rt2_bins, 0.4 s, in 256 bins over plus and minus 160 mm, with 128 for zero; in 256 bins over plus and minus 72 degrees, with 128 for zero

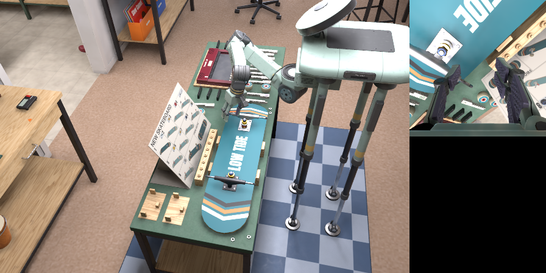R 493 214 164, 17 3 -98, 71 69 15, 61. Base. Camera 241 1451 1346, 21 -66 -72, -97 -24 -7

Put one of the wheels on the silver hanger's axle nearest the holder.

0 170 148 125 124 112 152 118 128 128 128
